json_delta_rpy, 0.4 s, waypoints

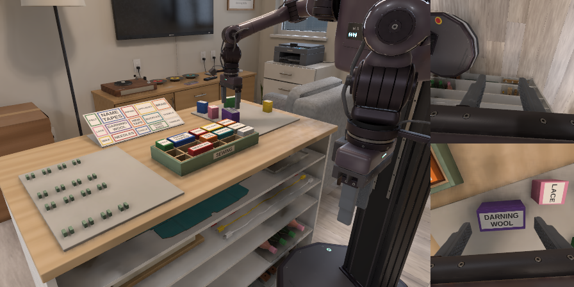R 263 -564 95, 0 0 -100, 19 -98 0, 99. L 389 297 167, 0 0 -100, 91 41 0, 51. Base. Camera 737 601 467, -30 -86 -41, -94 33 0

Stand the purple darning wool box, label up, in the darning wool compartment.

{"right": {"position": {"x": -1.3, "y": 1.2, "z": -34.6}, "rotation": {"roll": 0.0, "pitch": 0.1, "yaw": -0.9}}, "left": {"position": {"x": 0.0, "y": 0.1, "z": 0.1}}}
